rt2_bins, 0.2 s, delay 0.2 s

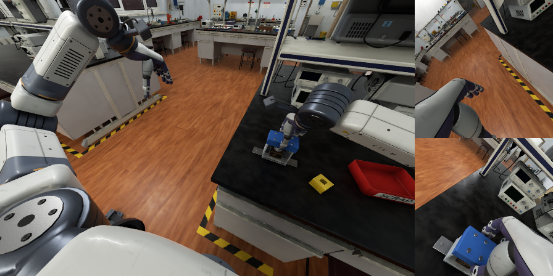R 556 -53 102, 0 0 -100, 100 0 0, 54, tips 15 12 124, 24 80 126, 6 80 126, -10 40 66, -21 39 59. L 466 392 242, 0 0 -100, -100 0 0, 96, tips 15 12 123, 21 -106 124, 4 -106 125, -13 -107 122, -28 -104 102. Base. Camera 123 36 449, 64 32 -70, 44 -90 0

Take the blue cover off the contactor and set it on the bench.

0 128 128 128 128 128 128 158 128 131 126 128 125 127 128 125 128 128 128 127 128 128 127 128 128 128 128 128 128 0 128 128 128 128 128 128 128 128 128 128 128 128 128 128 128 128 128 128
